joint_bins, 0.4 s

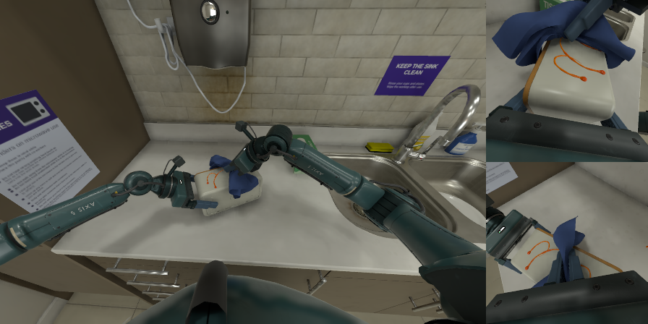R joints 52 31 -51 107 -121 68 3, 518 -27 134, 41 58 -71, 82 -58 0, 9. L joints 57 46 -74 101 -81 37 -41, 479 47 64, 20 -80 -57, -97 -24 0, 100. Torso joints 457. Base. Head -9 40. Camera 112 -13 495, 76 -11 -64, -15 -99 0

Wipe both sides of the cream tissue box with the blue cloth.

130 132 130 122 135 126 120 15 128 129 128 129 128 128 128 217 128 128 128 128 128 128
